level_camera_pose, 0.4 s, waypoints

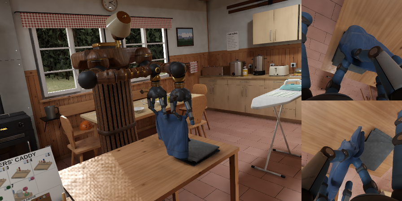R 16 366 1394, 0 100 0, 94 0 33, 2, tips 0 -12 177, 126 0 173, 0 10 176, -115 0 177. L 149 366 1230, 1 100 -1, -94 1 -34, 3, tips 0 11 177, 115 0 177, -1 -11 177, -116 0 177. Base. Camera 1481, -2 20 98, 100 10 0
R504592598500600500594500533002t500500500i500500500m500500500r500500500 L537592557501600499406501466003t500500500i500500500m500500500r500500500 B500500500

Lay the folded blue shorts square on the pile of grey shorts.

R524621614482598493592519535000t500528479i503500498m500461466 L558621574482598492408481465000t500471479i501500500m501539467r499500500
